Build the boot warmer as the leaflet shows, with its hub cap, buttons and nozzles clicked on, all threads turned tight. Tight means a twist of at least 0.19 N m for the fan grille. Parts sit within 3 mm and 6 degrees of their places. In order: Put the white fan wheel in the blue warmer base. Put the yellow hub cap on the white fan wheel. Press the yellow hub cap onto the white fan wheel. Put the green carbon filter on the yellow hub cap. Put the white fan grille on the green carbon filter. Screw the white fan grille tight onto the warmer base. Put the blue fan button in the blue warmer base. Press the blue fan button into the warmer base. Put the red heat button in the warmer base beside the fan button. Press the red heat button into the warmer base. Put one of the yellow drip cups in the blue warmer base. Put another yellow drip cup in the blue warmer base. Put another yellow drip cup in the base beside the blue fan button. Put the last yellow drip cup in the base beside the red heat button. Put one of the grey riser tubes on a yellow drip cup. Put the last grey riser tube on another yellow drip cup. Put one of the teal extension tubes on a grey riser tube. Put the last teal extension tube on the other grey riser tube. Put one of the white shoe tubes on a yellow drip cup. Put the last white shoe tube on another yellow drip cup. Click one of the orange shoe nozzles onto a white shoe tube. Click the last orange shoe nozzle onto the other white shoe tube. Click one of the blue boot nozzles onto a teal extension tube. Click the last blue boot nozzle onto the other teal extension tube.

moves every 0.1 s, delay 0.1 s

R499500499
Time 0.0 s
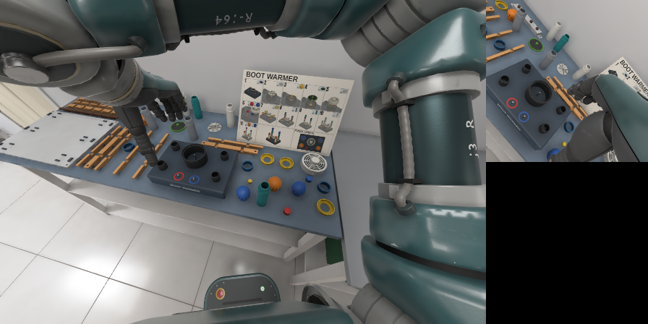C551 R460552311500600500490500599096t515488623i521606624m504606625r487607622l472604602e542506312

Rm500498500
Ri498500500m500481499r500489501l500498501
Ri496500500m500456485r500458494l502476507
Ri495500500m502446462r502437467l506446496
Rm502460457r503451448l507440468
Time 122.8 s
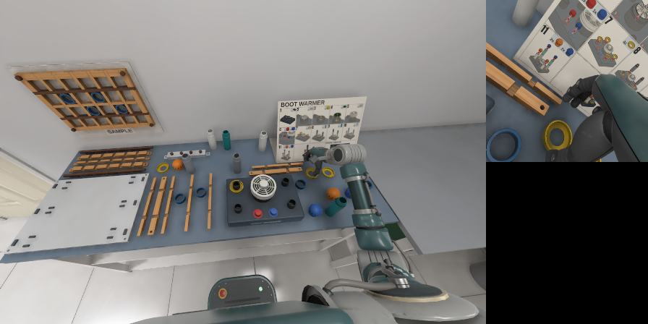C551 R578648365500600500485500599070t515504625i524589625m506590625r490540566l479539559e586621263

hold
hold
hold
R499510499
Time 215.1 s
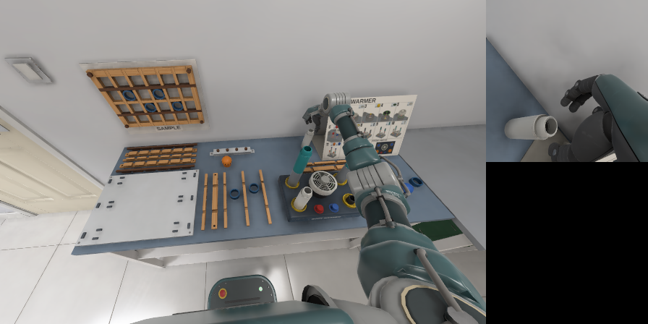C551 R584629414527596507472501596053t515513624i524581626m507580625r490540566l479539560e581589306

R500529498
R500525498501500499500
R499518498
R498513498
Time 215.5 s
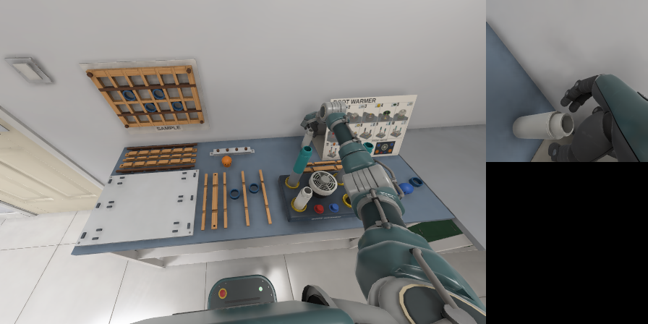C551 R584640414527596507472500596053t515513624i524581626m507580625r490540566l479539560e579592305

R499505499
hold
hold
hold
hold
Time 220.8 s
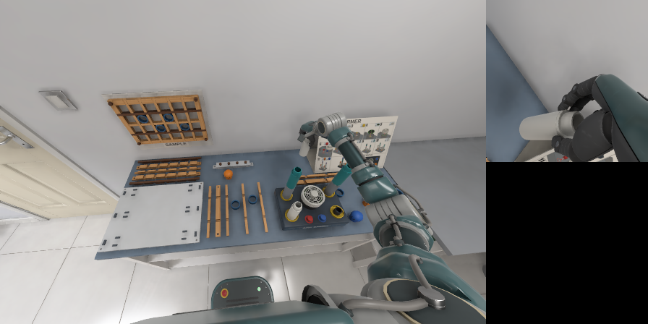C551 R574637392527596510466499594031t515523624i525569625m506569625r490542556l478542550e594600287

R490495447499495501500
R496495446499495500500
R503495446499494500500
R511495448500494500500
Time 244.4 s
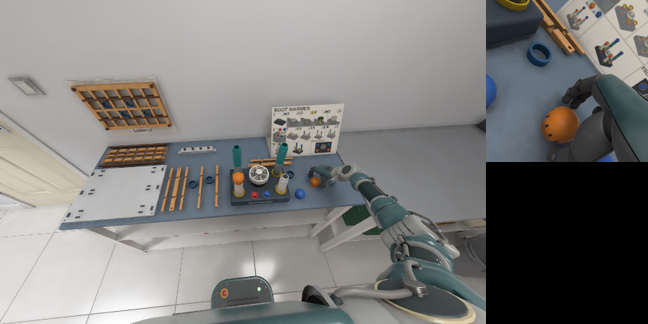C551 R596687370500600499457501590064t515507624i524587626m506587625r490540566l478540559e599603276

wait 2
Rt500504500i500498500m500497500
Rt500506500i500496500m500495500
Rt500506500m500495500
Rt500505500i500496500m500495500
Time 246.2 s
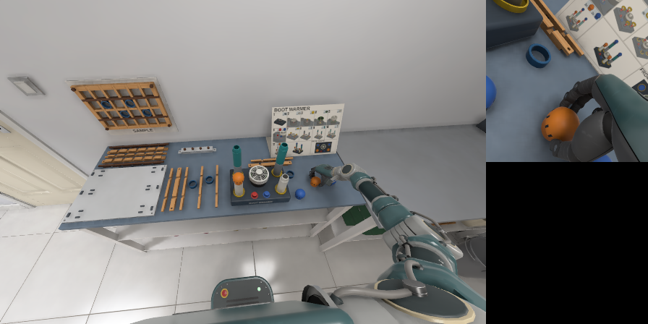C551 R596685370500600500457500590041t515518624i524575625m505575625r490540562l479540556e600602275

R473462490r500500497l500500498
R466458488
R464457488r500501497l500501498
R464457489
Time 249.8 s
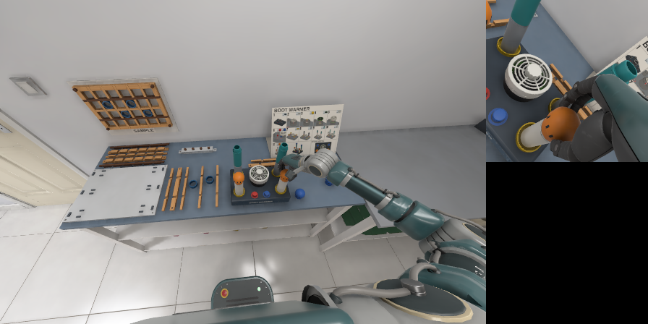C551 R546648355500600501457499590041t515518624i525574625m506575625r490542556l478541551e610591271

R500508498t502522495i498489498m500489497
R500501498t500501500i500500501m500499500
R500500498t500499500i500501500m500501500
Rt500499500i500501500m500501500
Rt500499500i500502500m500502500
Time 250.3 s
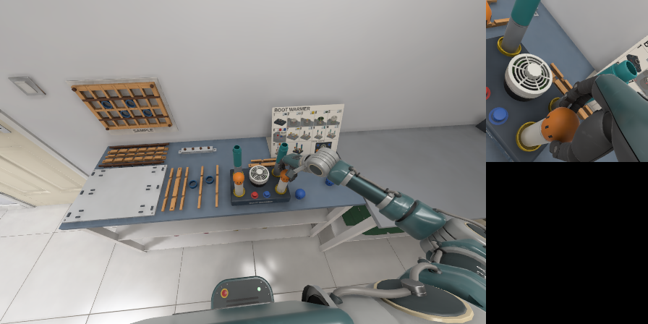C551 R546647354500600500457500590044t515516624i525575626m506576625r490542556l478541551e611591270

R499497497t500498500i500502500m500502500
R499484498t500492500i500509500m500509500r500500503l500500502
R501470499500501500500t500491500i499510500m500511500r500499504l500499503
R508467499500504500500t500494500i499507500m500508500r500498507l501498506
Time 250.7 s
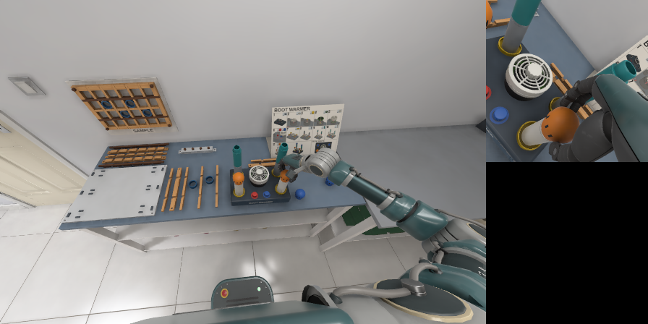C551 R546647353500600500457500590049t515514624i525578625m506578625r490542556l478541551e611590270

R515474497500506500500m500502500
R523487497500509500500m500499500r500500504l500500503
R527501497500511500500t501500500r500500502l500500502
R529520497500511500500r500500502
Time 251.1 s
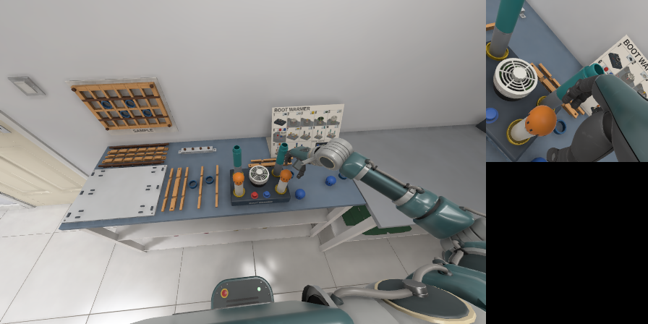C551 R552635353500600500464500593065t514506624i524586626m506587625r490540564l478540557e615583267

R527535497500510500500t500501500
R523546497500509499500r500500501l501500501
R519551497500508499500r500500501e497513494
R517554497500507500500
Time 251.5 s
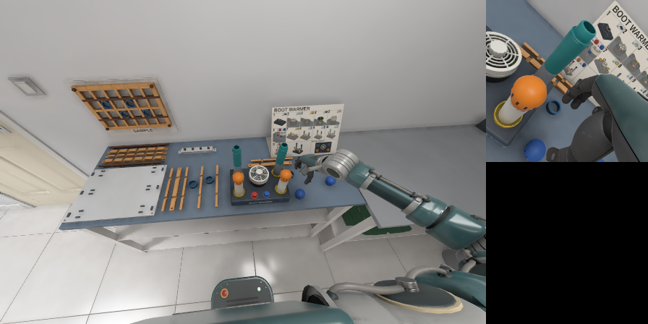C551 R563648353500600500479500598064t515507624i524586626m506587625r490540565l479539559e616583263

R516553498501506500500
R514548497500506500500
R511538497500505500500
R506521498
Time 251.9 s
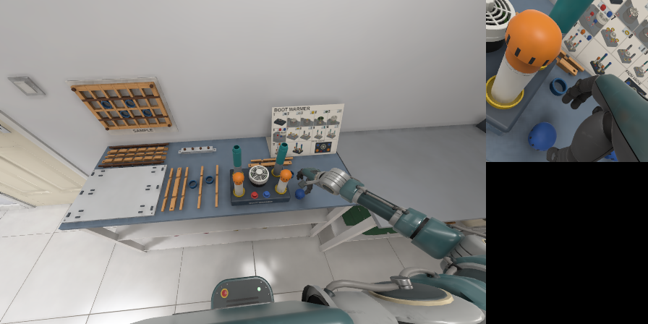C551 R570669352499600500488500599064t515507624i524586626m506587625r490540566l479539559e613591261

R501507499501501499500
hold
hold
R499510499
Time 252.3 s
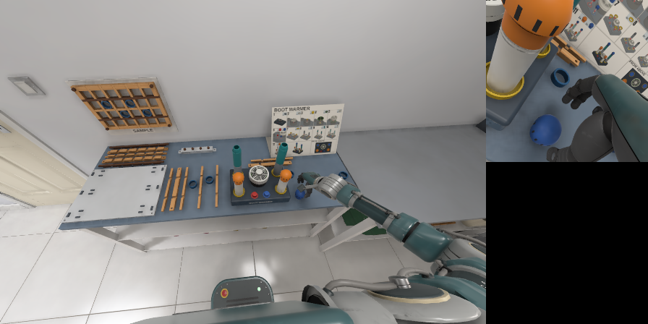C551 R572675352500600500490500600064t515507624i524586626m506587625r490540566l479539559e611594260

R499520499
R499525499
R499521500
R499517499
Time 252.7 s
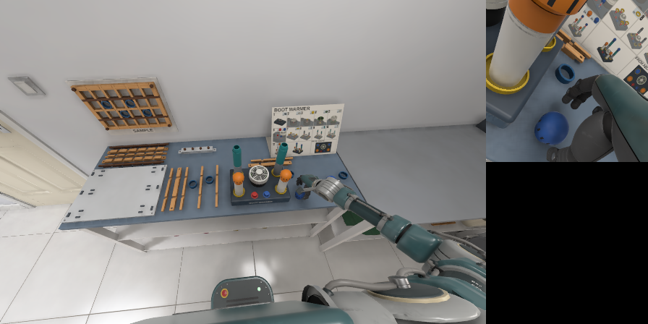C551 R572681352500600500490500600064t515507624i524586626m506587625r490540566l479539559e609598261

R499511498
R499506498500500500500
R499501499
hold
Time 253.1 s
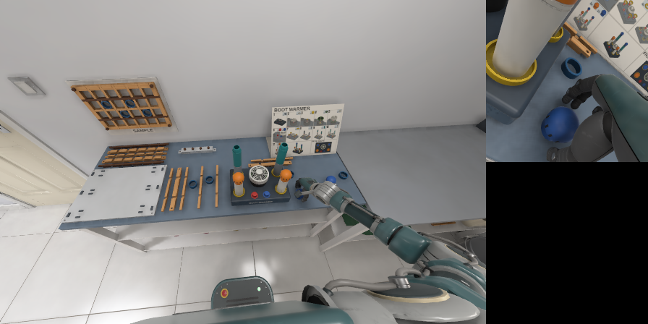C551 R572687352500600500490500600064t515507624i524586626m506587625r490540566l479539559e607601261

hold
Rt500503500i500498500m500497500
Rt500505500i500496500m500495500
Rt500505500i500496500
Rt500505500i500495500m500495500
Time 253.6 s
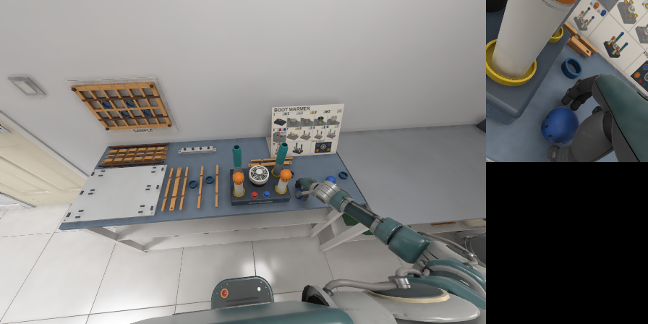C551 R572687352500600500490500600059t515510624i524585626m506584625r490540566l479539559e607601261

Rt500504500i500495500m500495500
Rt500504500i500495500
Rt500504500i500495500m501496500
Rt500504500i500495500m501496500
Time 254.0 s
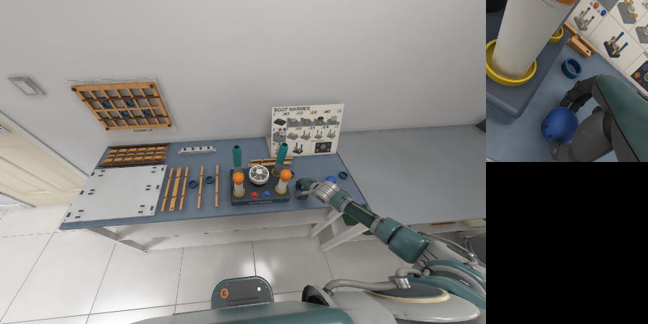C551 R572687352500600500490500600047t515515624i524578626m506578625r490540566l479539559e607601261

Rt500499500i500498500m500499500
Rt501515498i499493499m499494499r500500499l500500499
Rt503531492i499486497m499487496r500500497l500500497
Rt504543485i498480494m500481493
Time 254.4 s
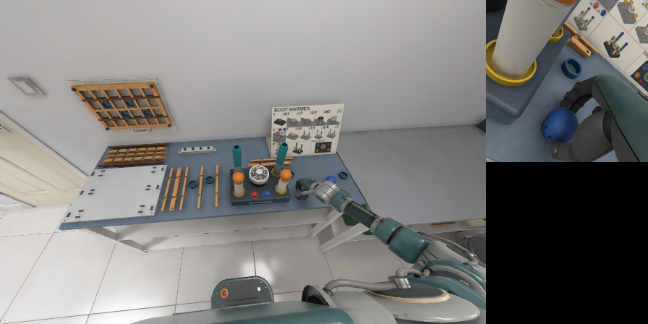C551 R572687352500600500490500600044t515517624i524576626m506576625r490540566l479539559e607601261

R499497499t504540486i498479495r500500497l501500497
R498487499t504541485i497477494m500479493r500500497
R497475500r500500497l500501498
R494461500r500500497l500500498
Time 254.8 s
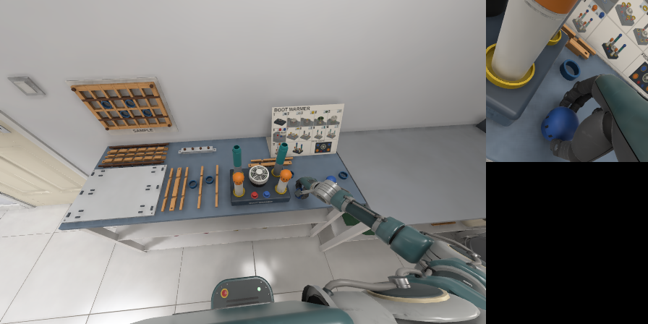C551 R571683352500600500490500600041t515519624i524575625m506576625r490540561l479540555e608600261

R491451501
R489446502m499479493r500501497l500501498
R489445502
R489445502
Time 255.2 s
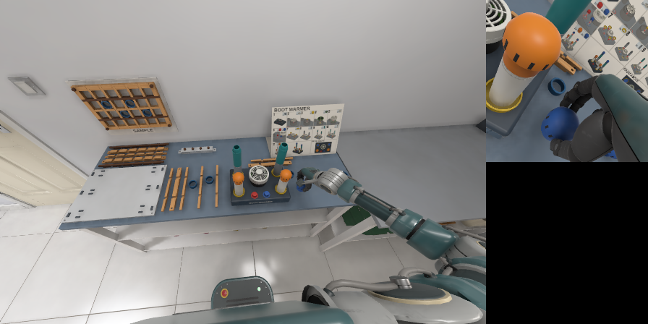C551 R568664353500600500490500600041t515519624i524575625m506576625r490541558l479541553e613592261

R489446502r499501498l500501499
R489447502e507478507
R487449502
R482454504r500502499
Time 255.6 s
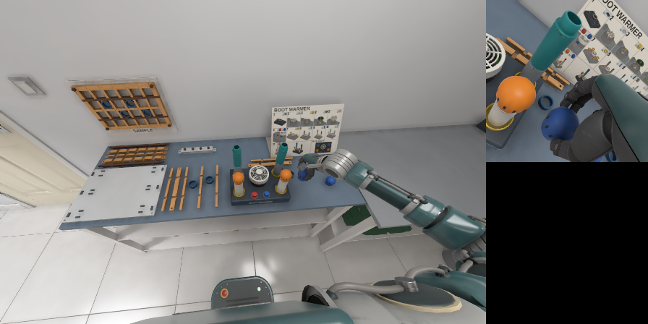C551 R564642354500600500490500600041t515519624i524575625m506576625r490542556l478542551e616583263

R476460505
R468467508
R461472510
R456478512
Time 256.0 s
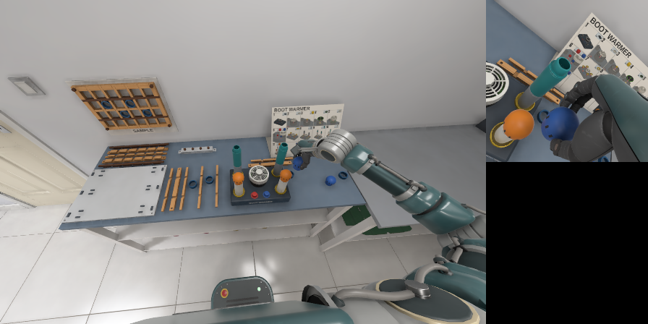C551 R554627357500600500490500600041t515519624i524575625m506575625r490543556l478542551e613584270

R453481513
R451484513
R450485513
R449487513
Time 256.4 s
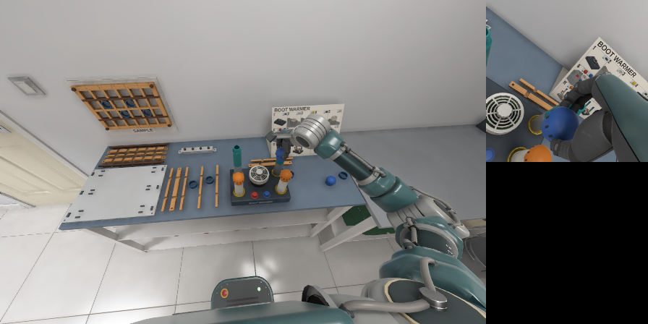C551 R535619363500600500490500600041t515519624i524575625m506576625r490543556l478542551e601593285

R448488513
R448488513e459502534
R448487513e458498533
R448487514e457496530
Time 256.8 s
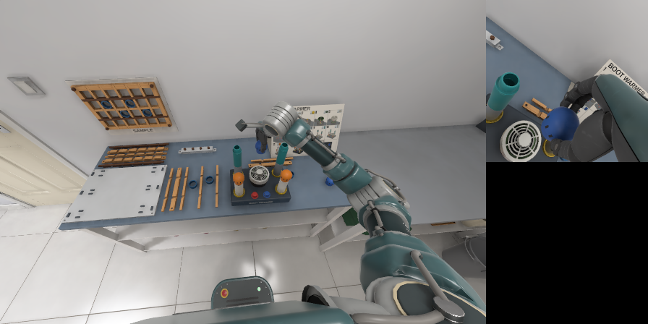C551 R514614368500600500490500600041t515519624i524575625m506576625r490543556l478542551e584596300

R449488513
R455489511
R465492508
R480495504
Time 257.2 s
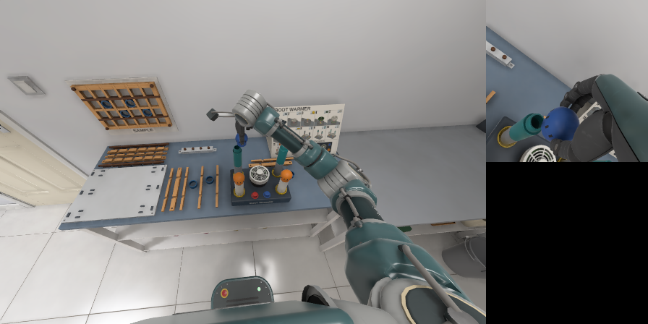C551 R497610373500600500490500600041t515519624i524575625m506576625r490543556l478542551e566594311

hold
R500499499
hold
R499502499
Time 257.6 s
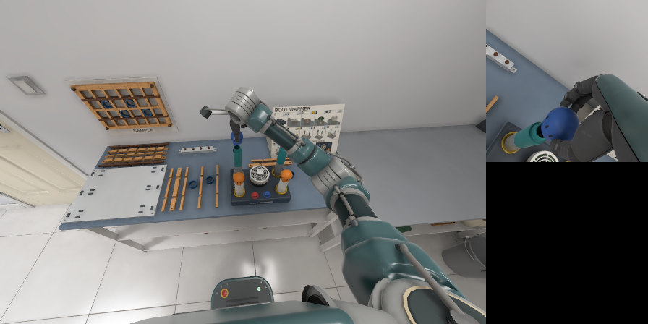C551 R492609375500600500490500600041t515519624i524575625m506576625r490543556l478542551e562593313

R498513498
R499524497
R499523497
R500515498
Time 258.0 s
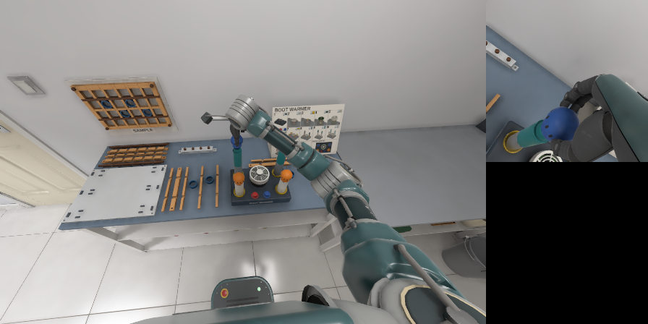C551 R492615374500600500490500600041t515519624i524575625m506576625r490543556l478542551e562595311

R499510499
R499510499
R498509499
R499511499
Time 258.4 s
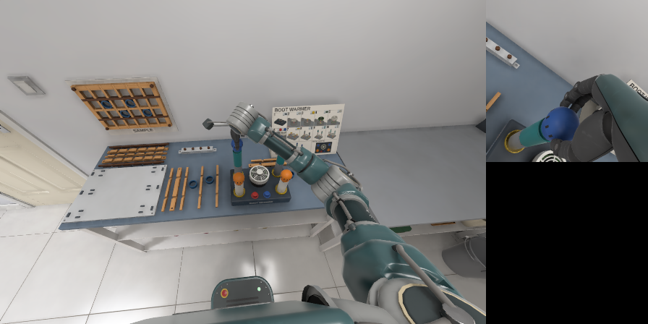C551 R492619374500600501490499600041t515519624i524575625m506576625r490543556l478542551e563598310

R499513499
R499514499
R499514498
R500516498
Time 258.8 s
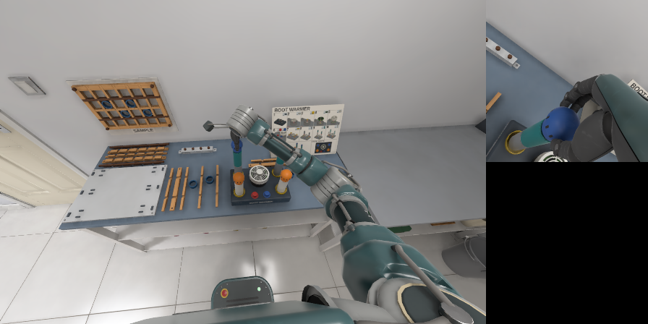C551 R492621375499600501490499600041t515519624i524575625m506575624r490543556l478542551e563599310

R500518498
R500520499
hold
hold
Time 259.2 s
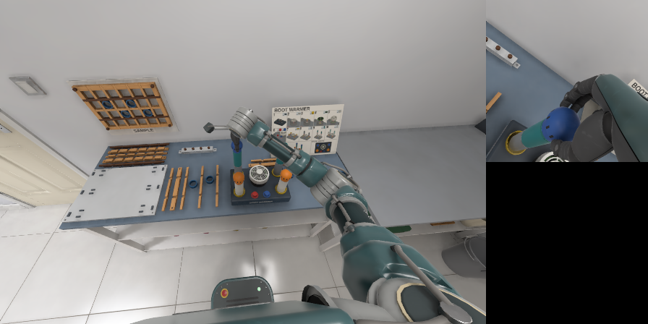C551 R491622376499600502490498600041t514518624i523575625m506575624r490543556l478542551e562600310

hold
R500508498t504533491i499483497m500485496
R500502498t501511498i500494499m500495499
R500501498t500499500i499500500m500500499
Rt500499500i499501500m500501500
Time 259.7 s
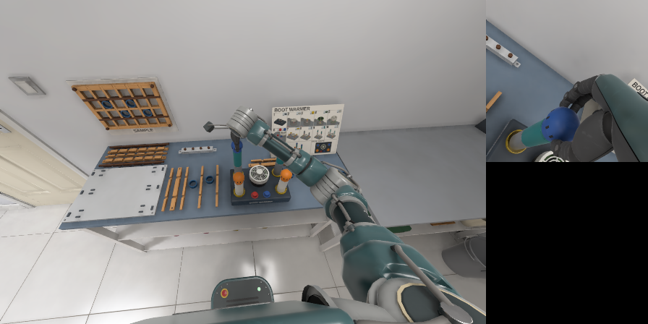C551 R492622376499600501490499600042t514518624i524575625m506575624r490543556l478542551e562599310

Rt500499500i499502500m500502500
R499498497t500499500i500503500m500502500e502496501
R499485498t500495500i500506500m500506500r500499501l500499501
R500473499t501490500i500511500m500511501r500499502l500500503
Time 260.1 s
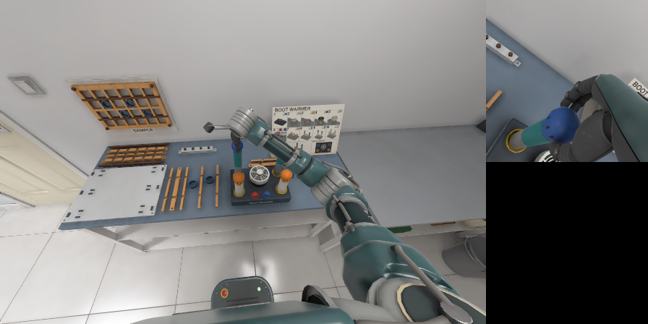C551 R492622374500600500490500600047t514515624i523577625m506577624r490543556l478542551e563599309

R504475499t501492500i500507500m501508501r500498506l501498505
R510487500t501496500m501503500r500499504l500499503
R522494503r500497504l501498504
R532496504t500501500m500499500r500498504
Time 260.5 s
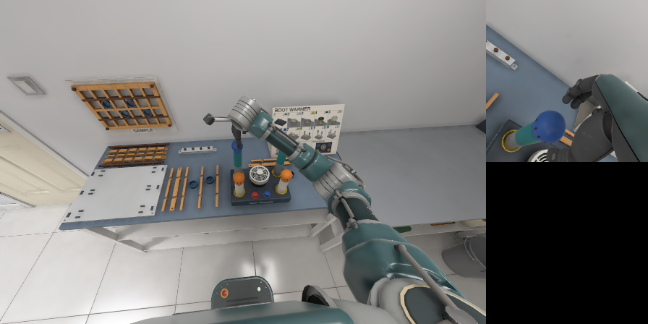C551 R494614375500600500490500600065t515506624i523586625m506587625r490541561l478540556e564596310

R542500505l501499503
R547503506
R551506506r500501501
R552507505r500501501e536494481
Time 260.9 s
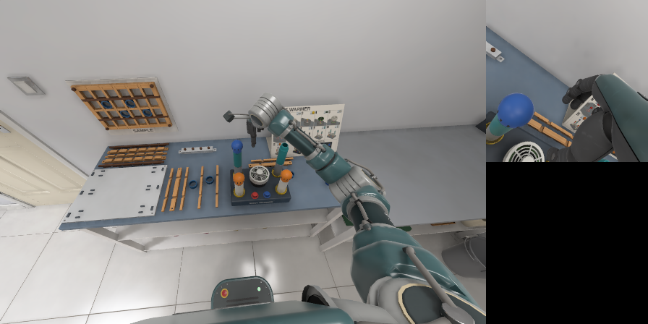C551 R508614377500600500490500600064t515507624i523586625m506586625r490539564l479539559e576595306

R552507504r500501501
R551506504
R550507502
R549508502
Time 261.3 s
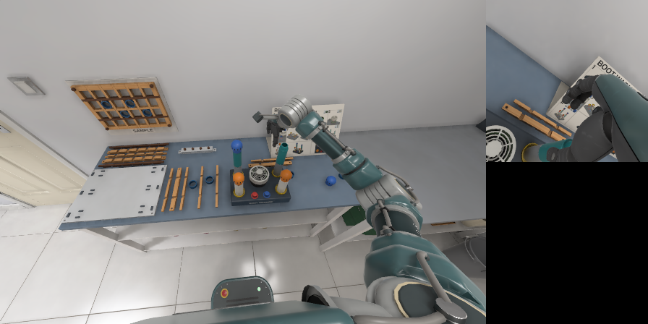C551 R532617380500600500490500600064t515507624i523586625m506586625r490540566l479539559e589593298

R544510500
R538514499
R536521498
R538528498
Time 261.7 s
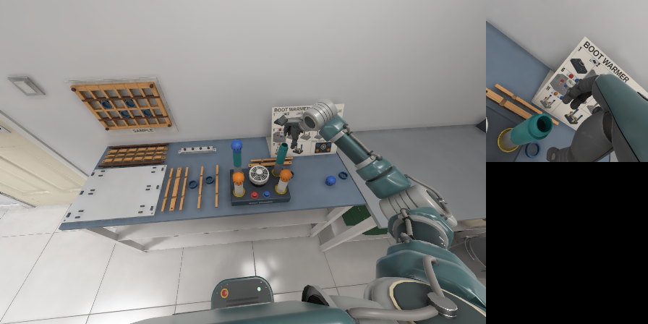C551 R550622381500600500490500600064t515507624i523586625m506586625r490540566l479539559e599591289

R541532497
R541532496
R541532495
R541533495e511496485
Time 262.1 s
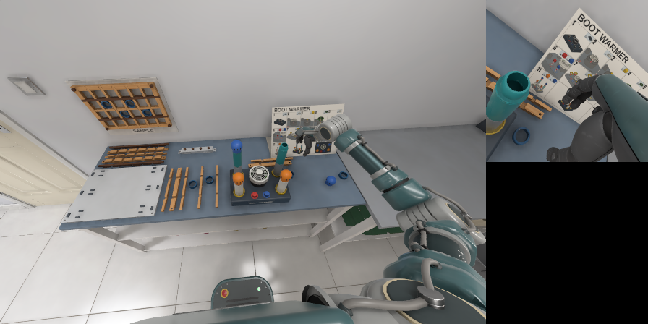C551 R567634380500600500490500600064t515507624i523586625m506586625r490540566l479539559e605591281

R541533494
R541532493
R541532492
R541532492
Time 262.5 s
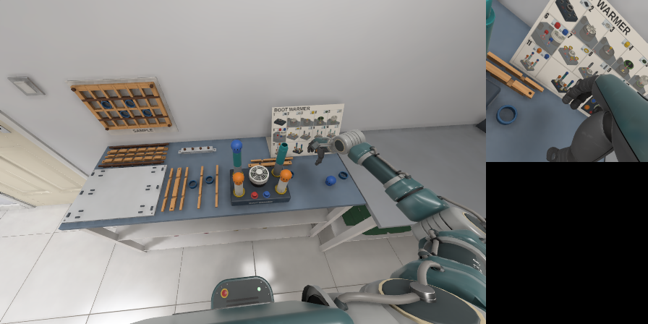C551 R584648378500600500490500600064t515507624i523586625m506586625r490540566l479539559e608589275

R541533492
R541533491
R541533490
R540531490
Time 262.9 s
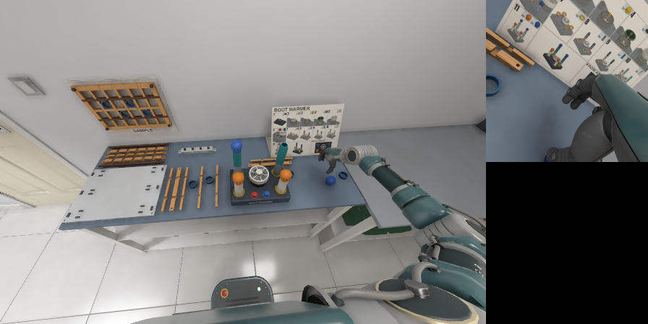C551 R601662376500600500490500600064t515507624i523586625m506586625r490540566l479539559e609591272

R535528491
R527522493
R514512495
R505503498
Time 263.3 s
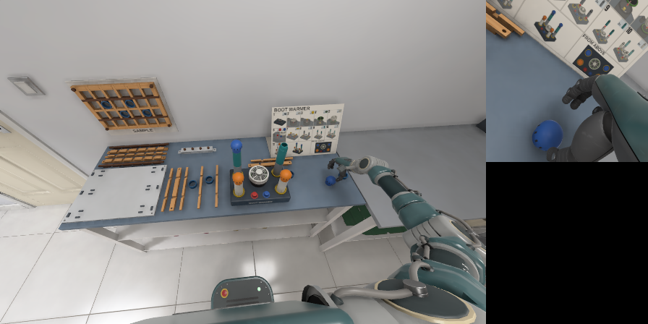C551 R616674372499600500490500600064t515507624i523586625m506586625r490540566l479539559e605596273

hold
R498498499
R498500498
R498508498
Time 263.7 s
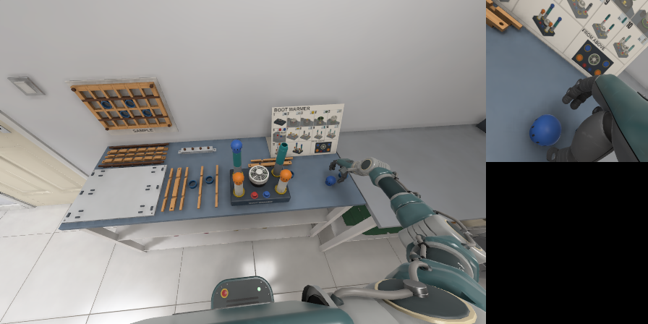C551 R618675372500600500490500600064t515507624i523586625m506586625r490540566l479539559e605596274

R498518498
R498522499
R498521499
R499516499
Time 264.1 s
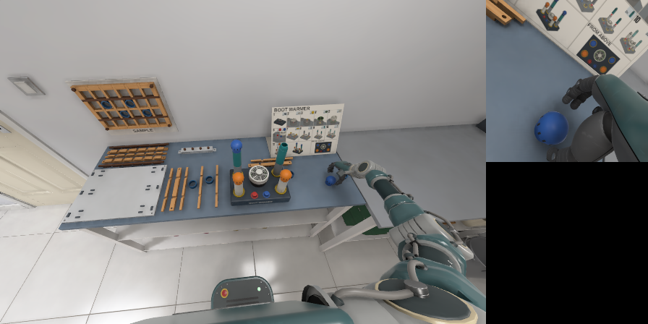C551 R618680372500600500490500600064t515507624i523586625m506586625r490540566l479539559e601600276

R499511498
hold
R498500498
hold
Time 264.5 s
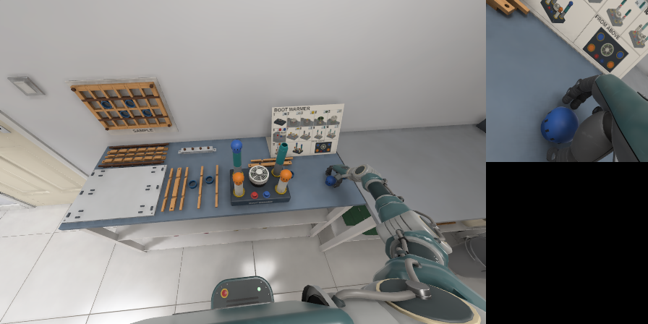C551 R618687372500600500490500600064t515507624i523586625m506586625r490540566l479539559e597602279

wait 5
Rt500506500i500495500m500495500
hold
Rt500506500i500495500m500495500
Rt500505500i500495500m500495500
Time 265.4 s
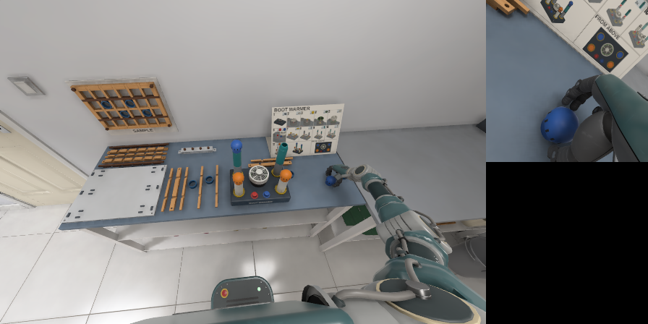C551 R618687372500600500490500600056t515511624i523583625m506582625r490540566l479539559e597602279

Ri500495500m500495500
Rt500504500i500495500m500495500
Rt500504500i500495500m500495500
Rt500499500i501500500m500500501
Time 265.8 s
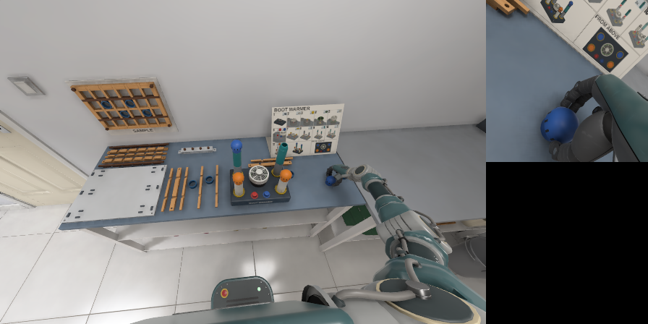C551 R618687372500600500490500600047t515515624i523578625m506577625r490540566l479539559e597602279

Rt501515498i500494499m500494498r500500499l500501499
Rt503532492i499486497m500486495r500500497l500500498
Rt504542486i498479495m499480493l501500497
Rr500500497l501500497
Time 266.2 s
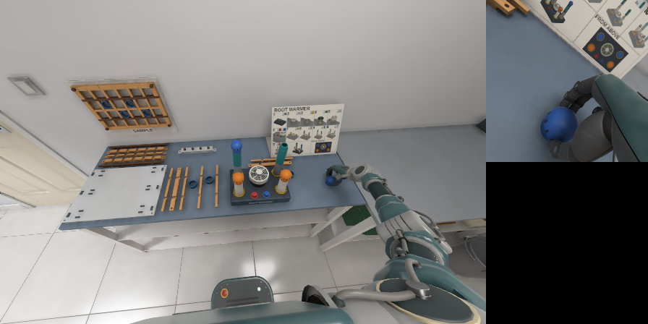C551 R618687372500600500490500600043t515518624i524576625m506575625r490540564l479539558e597602279

R498491499t504541485i497477494m499478492r500500497
R498479499r500500497l500500498
R493469499r500500497l500500498
R482466500
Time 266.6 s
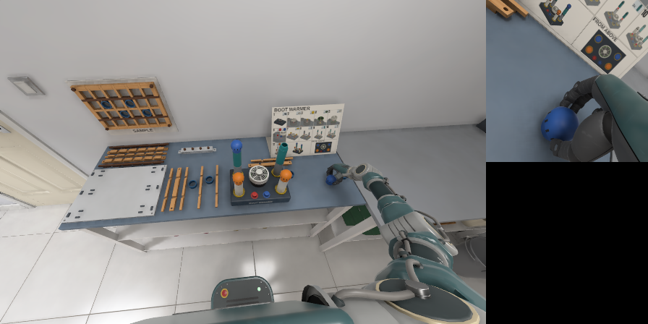C551 R618684372500600500490500600041t515519624i524575625m505575625r490540561l479539555e600601277

R470465501m500479493r500501497l500501498
R464462502e517480492
R462459502
R462458502r499501499l500501499
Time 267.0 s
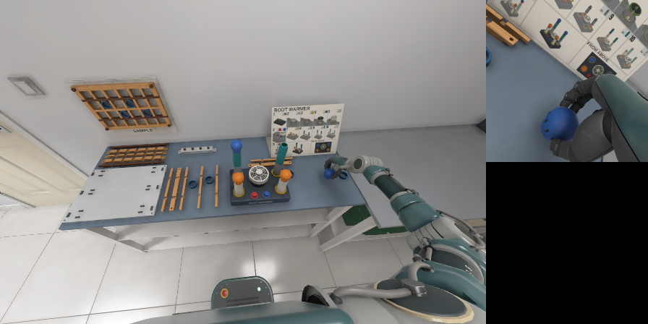C551 R610672373500600500490500600041t515519624i524575625m505575625r490541558l479540553e608594272

R461458502
R461458502
R462458503r500502499l500501499
R462459503
